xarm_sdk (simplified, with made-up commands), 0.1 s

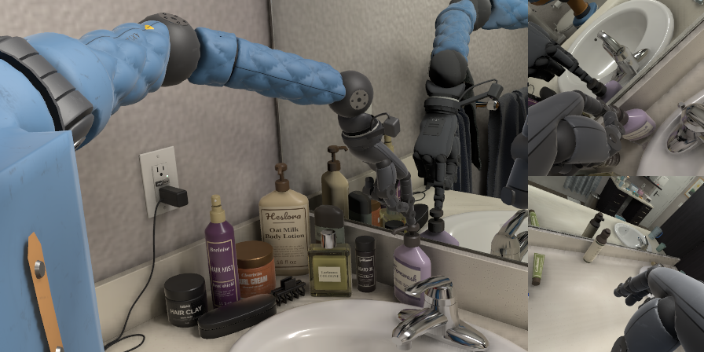R 425 68 437, 0 0 -100, 100 0 0, 96, tips 17 -13 122, 29 106 124, 6 107 125, -18 107 121. L 409 706 178, -21 -18 -96, -74 -61 27, 0, tips 35 -77 95, 30 -112 121, 6 -41 64, -13 -38 60. Camera 245 -211 531, -3 96 -28, 100 1 -8
right.set_servo_cartesian([425.5, 67.9, 436.9, -179.9, 0.0, 90.1])
right.set_gripper_position(850)
right.move_thumb(16.8, -12.7, 121.9)
right.move_index(29.1, 105.9, 123.5)
right.move_middle(5.6, 107.0, 124.6)
right.move_ring(-18.0, 106.8, 121.1)
left.set_servo_cartesian([408.7, 705.7, 178.2, 164.1, -0.1, -50.6])
left.set_gripper_position(0)
left.move_thumb(35.0, -77.5, 94.7)
left.move_index(29.7, -111.5, 121.1)
left.move_middle(5.6, -40.6, 64.3)
left.move_ring(-13.0, -37.6, 59.6)

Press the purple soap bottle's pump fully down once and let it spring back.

right.set_servo_cartesian([426.0, 68.0, 436.5, -179.9, 0.0, 90.0])
left.set_servo_cartesian([398.3, 698.3, 161.9, 162.1, 0.2, -50.9])
left.move_thumb(34.9, -77.5, 94.6)
left.move_index(29.5, -111.3, 118.8)
left.move_middle(5.6, -40.7, 64.9)
left.move_ring(-13.1, -37.7, 59.3)
